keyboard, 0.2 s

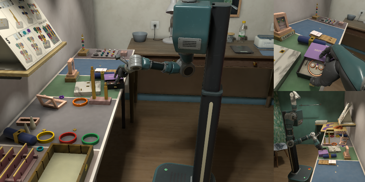R -131 652 1568, -52 85 5, -10 -12 99, 46, tips 15 5 125, 15 89 125, 6 44 74, -10 40 66, -21 39 59. Base. Camera 707, 0 42 91, 100 0 0

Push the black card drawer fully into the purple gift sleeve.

> a1 f1 i1 q1
